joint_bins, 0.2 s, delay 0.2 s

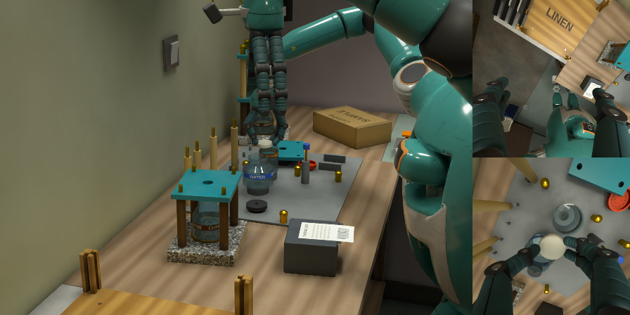R joints 69 119 -75 104 -69 66 -8, 336 -562 139, 6 1 -100, -99 -15 -6, 36, tips 0 -26 145, 12 26 146, -12 27 146. L joints 137 56 -85 62 -60 115 -49, 491 187 468, 0 0 -100, 0 -100 0, 126, tips 0 75 145, 12 -74 147, -12 -74 147. Torso joints 463. Base. Camera 671 1088 703, -14 -93 -34, -99 16 -1

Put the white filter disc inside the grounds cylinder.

128 128 128 128 128 128 128 42 128 128 128 128 128 128 128 128 128 128 128 128 128 128 128 128 255 128 128 128 128 128 128 128 128 128 128 128 128 128
